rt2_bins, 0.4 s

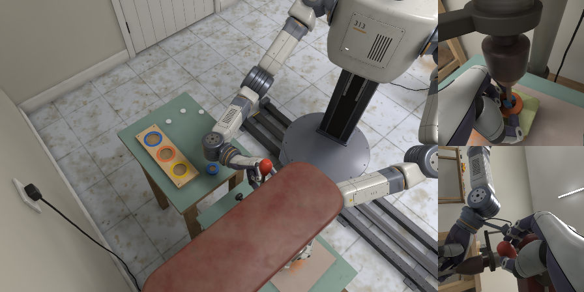R 695 -15 886, 53 80 -28, -56 58 59, 22, tips 16 30 124, 24 68 126, 7 65 125, -10 43 56, -22 41 51. L 769 77 722, 30 -49 -82, -86 -51 -1, 25, tips 15 -20 106, 17 -75 109, 6 -45 63, -11 -43 56, -22 -42 51. Base. Camera 1076 112 1734, -43 -33 -84, -58 81 -3

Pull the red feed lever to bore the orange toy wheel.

0 128 128 128 128 128 128 236 128 128 128 128 128 128 128 128 128 128 128 128 128 128 128 128 128 128 128 128 128 230 129 128 129 128 129 127 128 128 128 128 128 128 128 128 128 128 128 128
